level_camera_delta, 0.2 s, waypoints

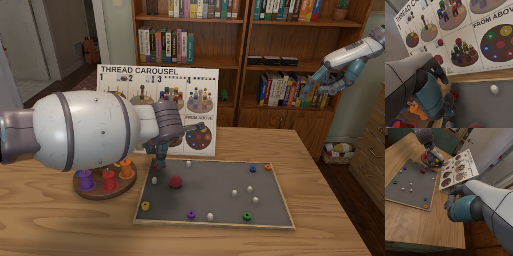R 400 279 664, 0 100 0, -95 0 30, 0, tips 44 96 117, 40 136 150, 8 50 80. L -103 487 639, -5 99 12, 46 13 -88, 15, tips 24 -33 133, 26 -82 135, 9 -54 93. Camera 530, 1 50 86, 100 -3 0

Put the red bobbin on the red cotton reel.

R500500501t501500500i500500500m500499500 L500520500500500500501t500500500i500501500m500500500
